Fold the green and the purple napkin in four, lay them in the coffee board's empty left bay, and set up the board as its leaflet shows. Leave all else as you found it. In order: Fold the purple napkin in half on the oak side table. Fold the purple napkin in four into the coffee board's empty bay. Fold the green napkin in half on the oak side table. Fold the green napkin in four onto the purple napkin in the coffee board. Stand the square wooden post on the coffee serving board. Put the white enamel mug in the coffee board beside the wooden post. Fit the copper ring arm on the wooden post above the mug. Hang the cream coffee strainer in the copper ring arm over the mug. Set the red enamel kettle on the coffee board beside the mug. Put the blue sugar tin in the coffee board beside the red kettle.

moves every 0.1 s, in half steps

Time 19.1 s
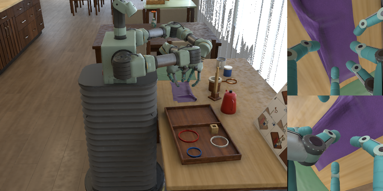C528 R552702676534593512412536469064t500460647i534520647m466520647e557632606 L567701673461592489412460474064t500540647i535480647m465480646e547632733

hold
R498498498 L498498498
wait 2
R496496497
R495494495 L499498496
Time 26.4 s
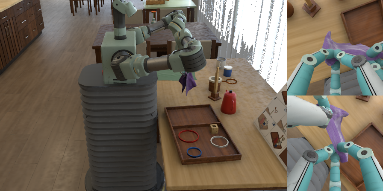C528 R553661619513592538541530414001t500494648i512506647m495503647e544606527 L560661638533593482526473407001t500504648i506495647m487494647e551610717

R519508357489446462500 L479504372491444462500
R531514363491452460500 L495512374493448461500
R548524379493464461500 L517520389495460459500
R562532399495474463500 L539530408499472462500
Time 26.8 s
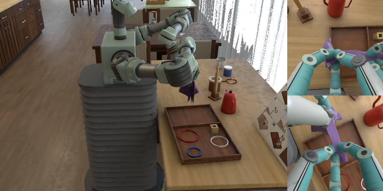C528 R559663596522589539570513430001t500494648i512506647m495503647e527613506 L560663615557582492545461420001t500504648i506495647m487494647e555603683

R575538421497486465500 L560536429499484464500e482484391
R581544436499494466500 L572542445501492466500e478480410
R578552446498500467500 L575548454500496468500e478488420
R567560452500502472500 L566556460502498472500e488516428
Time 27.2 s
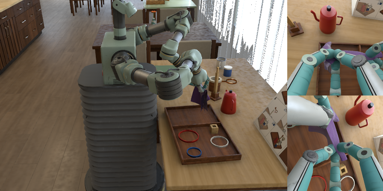C528 R572670585537583542576498435000t500494648i512506647m495503647e518622498 L572670604573569497542452423001t500504648i506495647m487494647e552600665

R537568465 L534566472500500482500
R503574478499502494500 L500574488
R469570490497502506500 L466568499499500506500
R446562495498502516500 L445560505500500516500
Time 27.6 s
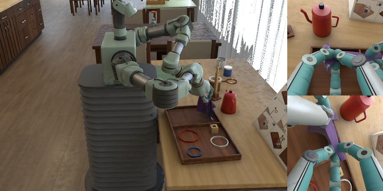C528 R575682580542581542576494435000t500494648i512506647m495503647e515629495 L575682599577564496538449423001t500504648i506495647m487494647e552607657

R436552497497502524500 L433550505499498524500
R430550497498502530500 L427548504500498530500
R432552495497502534500e500506502 L429550503499500534500
R434556493497502538500 L433552503501500536500
